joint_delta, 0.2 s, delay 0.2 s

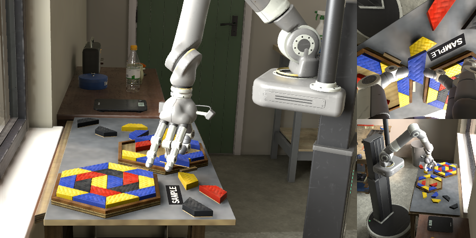R joints -25 41 41 118 -56 39 0, 296 418 918, 0 5 -100, 5 100 5, 33, tips 0 -30 158, 30 117 164, 0 26 160, -30 112 166. Torso joints 835. Base. Camera -270 1809 1465, 36 -89 -28, -92 -39 5

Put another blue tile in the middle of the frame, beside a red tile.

R542464469546519458641485t500502499i500501499m500498499r500500500
